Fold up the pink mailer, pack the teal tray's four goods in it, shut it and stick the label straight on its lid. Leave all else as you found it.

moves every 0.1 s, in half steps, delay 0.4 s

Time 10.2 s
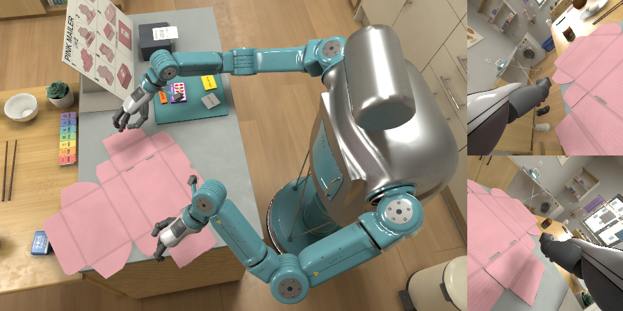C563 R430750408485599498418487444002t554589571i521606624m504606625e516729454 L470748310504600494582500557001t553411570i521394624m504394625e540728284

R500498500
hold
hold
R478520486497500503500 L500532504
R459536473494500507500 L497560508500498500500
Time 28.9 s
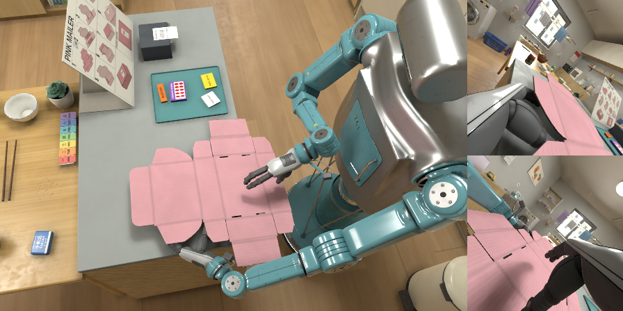C563 R531754357458590486415456470096t515487623i521604625m504606626e567747441 L475763326484515597598488518096t515512623i521395624m504394625e572733301

Rt517527502
Rt509535501
Rt504538497
Rt503538492
Rt501536487
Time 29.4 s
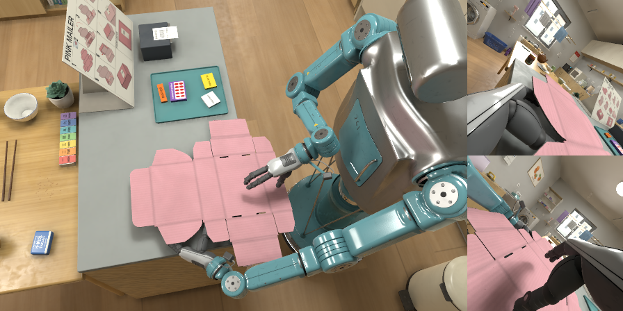C563 R531754357459590486415456470094t531496624i521604625m504606626e567747441 L475763326484515597598488518096t515512623i521395624m504394625e572733301

Rt501533481
Rt499530477
Rt498525475
Rt498516481
Rt500508488
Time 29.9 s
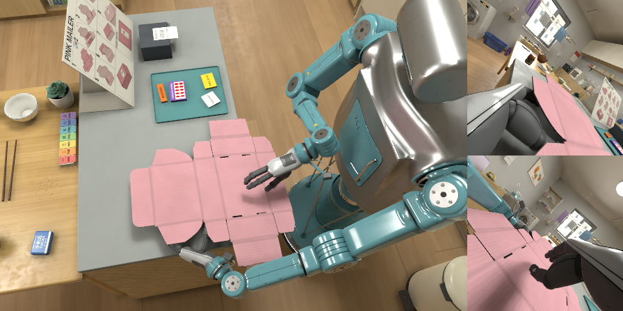C563 R531754357459590486415456470038t537552616i521604625m504606626e567747441 L475763326484515597598488518096t515512623i521395624m504394625e572733301

Rt508504491
Rt510503493
Rt512499499
Rt521495499 Lt501501499
Rt521497495
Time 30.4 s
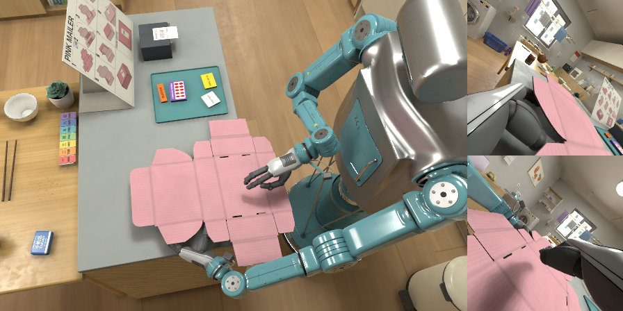C563 R531754357459590486415456470008t538582587i521604625m504606626e567747441 L475763326484515597598488518096t515512623i521395624m504394625e572733301

hold
Rt508501494 Lt502501500
Rt504501496
Rt502502496 Lt503500500
Lt503499500
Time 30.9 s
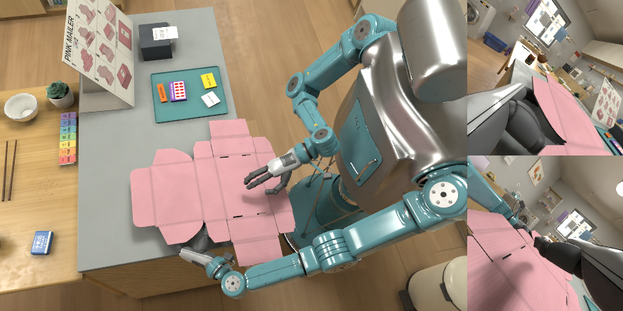C563 R531754357459590486415456470009t564581580i521604625m504606626e567747441 L475763326484515597598488518096t516513622i521395624m504394625e572733301

Rt500501498 Lt503499500
Rt500501498 Lt502499500
Lt502498500
Rt502500499
Lt501498500
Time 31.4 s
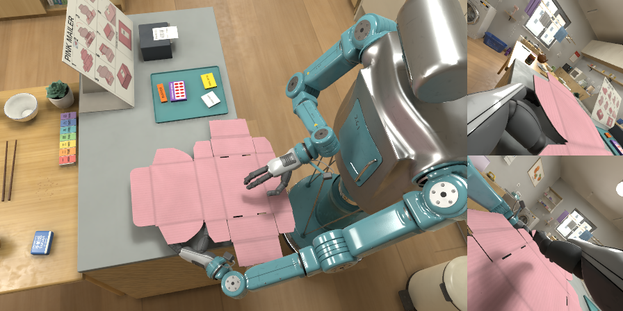C563 R531754357459590486415456470007t570583574i521604625m504606626e567747441 L475763326484515597598488518096t519513622i521395624m504394625e572733301

Rt502500500 Lt501498500
Lt499498500
Lt498498500
Lt498498500
Lt500499500
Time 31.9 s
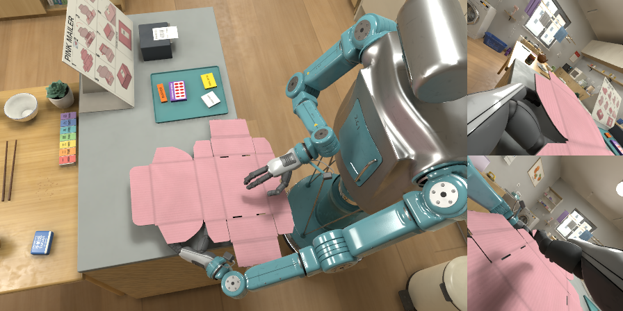C563 R531754357459590486415456470007t571584572i521604625m504606626e567747441 L475763326484515597598488518096t520510622i521395624m504394625e572733301

hold
Lt501500500
Rt499500500 Lt499500500
R499502498 Lt497500500
R498524492498500505500t499500500 Lt502500500
